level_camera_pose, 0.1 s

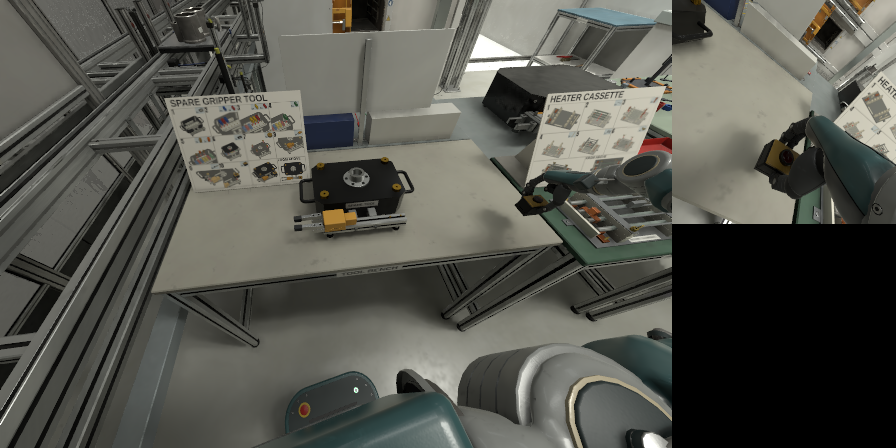R 565 470 441, -3 100 4, -12 -4 99, 38, tips 15 20 124, 24 73 125, 7 73 125, -10 42 57, -22 41 52. Base. Head -17 52. Camera 1422, 0 79 61, 100 0 0
R641618360497600504488496599038t500500500i500500500m500500500r500500500l500500500 B500500500 E500500

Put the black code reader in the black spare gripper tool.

R628614360497600503487496599024t502523494i499488497m500489497r500501499l500501499
